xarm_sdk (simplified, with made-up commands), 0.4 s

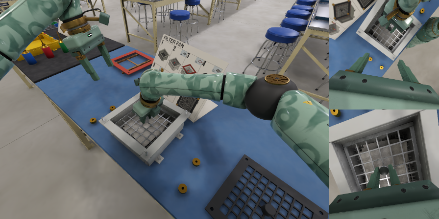R 538 77 95, 17 20 -96, 75 -67 0, 25. L 586 210 292, -7 -25 -97, -97 24 0, 81. Base. Head 0 46. Camera 147 0 551, 69 0 -72, 0 -100 0
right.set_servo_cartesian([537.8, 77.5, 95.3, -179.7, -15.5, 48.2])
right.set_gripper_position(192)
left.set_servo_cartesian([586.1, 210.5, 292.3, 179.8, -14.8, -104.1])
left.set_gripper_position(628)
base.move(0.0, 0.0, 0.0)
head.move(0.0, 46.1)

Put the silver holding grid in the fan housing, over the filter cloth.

right.set_servo_cartesian([537.4, 76.6, 91.7, -179.7, -15.5, 48.2])
right.set_gripper_position(392)
left.set_servo_cartesian([586.7, 210.5, 291.9, 179.7, -14.8, -104.1])
